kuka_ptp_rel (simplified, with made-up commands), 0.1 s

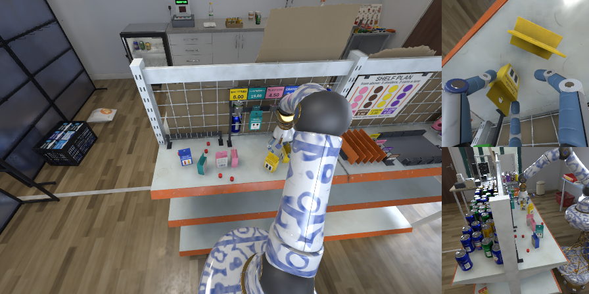R joints 21 35 3 91 -14 53 -36, 536 -203 69, -2 -16 -99, 90 42 -8, 74, tips 0 -45 146, 39 22 147, -39 22 147. Torso joints 558. Base. Camera 19 142 682, 68 -8 -73, -11 -99 0

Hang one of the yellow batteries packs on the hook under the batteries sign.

PTP_REL {A1 -0.01, A2 0.11, A3 -0.02, A4 0.04, A5 -0.03, A6 -0.17, A7 0.04}
GRIP(63.2)
SET_thumb({thumb_x 0.0, thumb_y 3.0, thumb_z -2.5})
SET_index({index_x -2.5, index_y -1.0, index_z -2.5})
SET_middle({middle_x 2.5, middle_y -1.5, middle_z -2.5})
